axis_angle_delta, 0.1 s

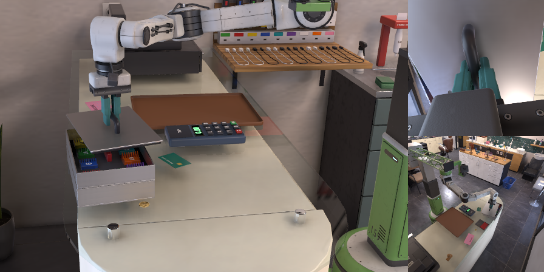R 925 197 1137, 0 1 -100, -97 -24 0, 13. Base. Camera 964 1565 1660, -19 -90 -38, -98 19 3

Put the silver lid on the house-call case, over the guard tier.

position: 1.2 4.7 0.2; rotation: -0.06 -0.08 -1.00 5.0; gripper: 0.7
base: 0.0 0.0 0.0
